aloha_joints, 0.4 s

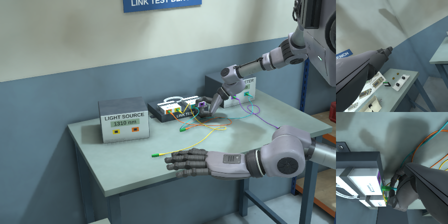R joints -11 51 66 112 -29 132, 428 -634 50, 100 -6 -8, -5 30 -95, 0, tips 15 36 108, 22 54 109, 5 44 72, -11 40 65, -27 37 59. L joints -31 6 140 12 -40 0, 385 249 226, 51 -15 -85, -85 5 -52, 29, tips 56 -104 74, 30 -143 97, 5 -153 102, -20 -145 97, -44 -122 85. Torso joints 606. Base. Camera 379 1088 789, 9 -91 -40, -100 -9 -3
[-0.542, 0.098, 2.447, 0.202, -0.703, -0.006, 0.30, 0.056, -0.104, 0.074, 0.030, -0.143, 0.097, 0.005, -0.153, 0.102, -0.020, -0.145, 0.097, -0.044, -0.122, 0.085, -0.193, 0.896, 1.148, 1.949, -0.512, 2.307, 0.00, 0.015, 0.036, 0.108, 0.022, 0.054, 0.109, 0.005, 0.044, 0.072, -0.011, 0.040, 0.065, -0.027, 0.037, 0.059, 0.606, 0.000, 0.000, 0.000]

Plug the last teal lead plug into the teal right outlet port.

[-0.540, 0.092, 2.447, 0.204, -0.706, -0.012, 0.30, 0.055, -0.104, 0.074, 0.030, -0.143, 0.097, 0.005, -0.153, 0.102, -0.020, -0.145, 0.097, -0.044, -0.122, 0.085, -0.178, 0.897, 1.131, 1.950, -0.524, 2.301, 0.00, 0.019, 0.057, 0.096, 0.021, 0.036, 0.096, 0.005, 0.044, 0.068, -0.011, 0.040, 0.061, -0.027, 0.037, 0.055, 0.606, 0.000, 0.000, 0.000]
